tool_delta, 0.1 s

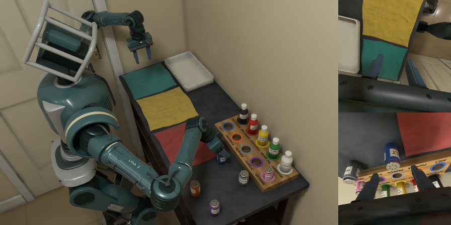R 104 1004 817, 46 87 17, -35 0 94, 72. L -216 841 1261, 1 100 0, -92 1 -39, 50. Base. Camera 1897, -8 69 72, 99 11 0

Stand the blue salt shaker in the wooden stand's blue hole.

R511499519500500500495 L500500500 B500500500
